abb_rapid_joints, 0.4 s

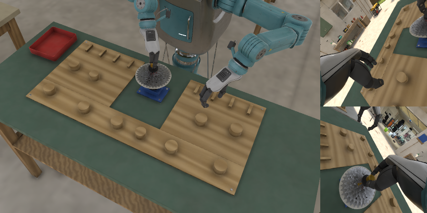R joints 126 1 -103 89 85 -51 51, 500 139 167, 1 1 -100, 70 71 2, 8, tips 15 31 124, 15 63 125, 7 45 63. L joints 129 79 -103 96 99 -66 -4, 533 428 189, 0 0 -100, -94 35 0, 50, tips 15 -14 124, 24 -79 125, 6 -79 126. Torso joints 216. Base. Camera 1160 662 960, -50 -36 -79, -61 79 2
T_ROB_R: MoveAbsJ [125.7,1.1,-102.9,89.2,85.2,-51.1,50.5], vmax, fine, tool0;
T_ROB_R: g_MoveTo 8.0;
T_ROB_R: Set_thumb [14.6,30.9,124.0];
T_ROB_R: Set_index [15.2,63.2,125.0];
T_ROB_R: Set_middle [6.7,44.6,62.7];
T_ROB_L: MoveAbsJ [128.8,79.0,-102.8,96.0,98.6,-66.0,-3.6], vmax, fine, tool0;
T_ROB_L: g_MoveTo 49.6;
T_ROB_L: Set_thumb [15.4,-14.3,124.1];
T_ROB_L: Set_index [24.2,-78.7,125.1];
T_ROB_L: Set_middle [6.0,-79.1,125.7];
Set_torso [215.7];
Set_base [0.0,0.0,0.0];

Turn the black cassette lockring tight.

T_ROB_R: MoveAbsJ [124.8,0.9,-103.7,89.5,83.7,-50.4,51.5], vmax, fine, tool0;
T_ROB_R: g_MoveTo 0.0;
T_ROB_R: Set_thumb [17.0,51.4,117.2];
T_ROB_R: Set_index [18.9,42.7,117.5];
T_ROB_R: Set_middle [6.6,44.7,62.6];
T_ROB_L: MoveAbsJ [128.8,79.0,-102.8,95.9,98.6,-66.0,-3.7], vmax, fine, tool0;
T_ROB_L: g_MoveTo 49.4;
T_ROB_L: Set_thumb [15.2,-14.2,124.2];
T_ROB_L: Set_index [24.2,-78.8,125.1];
T_ROB_L: Set_middle [6.0,-79.0,125.7];
Set_base [0.0,0.2,0.0];
